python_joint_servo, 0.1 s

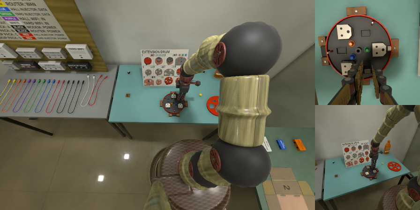R joints 1 4 39 104 0 33 -85, 490 -11 73, 0 0 -100, 99 -10 0, 18. Torso joints 77. Base. Camera 39 186 860, 45 -4 -89, -8 -100 0
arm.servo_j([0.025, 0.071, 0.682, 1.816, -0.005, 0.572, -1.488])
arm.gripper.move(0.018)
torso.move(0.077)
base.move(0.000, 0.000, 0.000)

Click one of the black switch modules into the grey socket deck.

arm.servo_j([0.023, 0.078, 0.687, 1.814, -0.004, 0.561, -1.486])
arm.gripper.move(0.008)
